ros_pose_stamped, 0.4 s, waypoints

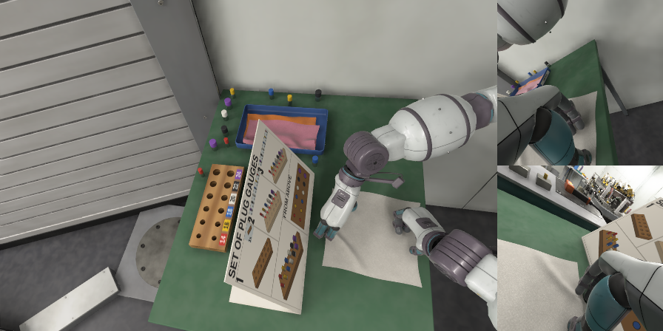R 890 45 21, 5 -3 -100, 57 82 0, 42, tips 21 24 154, 30 87 155, 6 86 155. L 693 73 21, 4 1 -100, -28 96 0, 37, tips 21 -28 153, 30 -86 154, 6 -86 154. Base. Camera 968 414 945, 17 -51 -84, -98 -11 -14
right_pose: {position: {x: 0.8903, y: 0.0453, z: 0.0212}, orientation: {x: 0.298, y: 0.954, z: -0.006, w: 0.028}}
right_gripper: {position: 0.0416}
right_thumb: {thumb_x: 0.0212, thumb_y: 0.0244, thumb_z: 0.1539}
right_index: {index_x: 0.0300, index_y: 0.0867, index_z: 0.1546}
right_middle: {middle_x: 0.0057, middle_y: 0.0862, middle_z: 0.1546}
left_pose: {position: {x: 0.6931, y: 0.0726, z: 0.0208}, orientation: {x: -0.141, y: 0.990, z: 0.001, w: 0.023}}
left_gripper: {position: 0.0374}
left_thumb: {thumb_x: 0.0210, thumb_y: -0.0283, thumb_z: 0.1532}
left_index: {index_x: 0.0297, index_y: -0.0865, index_z: 0.1545}
left_middle: {middle_x: 0.0061, middle_y: -0.0857, middle_z: 0.1542}
base: {forward: 0.0000, left: 0.0000, turn_left: 0.000}

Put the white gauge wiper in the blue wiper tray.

right_pose: {position: {x: 0.8906, y: 0.0462, z: 0.0164}, orientation: {x: 0.302, y: 0.953, z: -0.005, w: 0.028}}
right_gripper: {position: 0.0150}
right_thumb: {thumb_x: 0.0226, thumb_y: 0.0418, thumb_z: 0.1503}
right_index: {index_x: 0.0300, index_y: 0.0767, index_z: 0.1528}
right_middle: {middle_x: 0.0057, middle_y: 0.0782, middle_z: 0.1526}
left_pose: {position: {x: 0.6932, y: 0.0734, z: 0.0153}, orientation: {x: -0.141, y: 0.990, z: -0.001, w: 0.025}}
left_gripper: {position: 0.0173}
left_thumb: {thumb_x: 0.0216, thumb_y: -0.0399, thumb_z: 0.1514}
left_index: {index_x: 0.0296, index_y: -0.0782, index_z: 0.1537}
left_middle: {middle_x: 0.0061, middle_y: -0.0802, middle_z: 0.1537}
base: {forward: 0.0000, left: -0.0001, turn_left: 0.000}
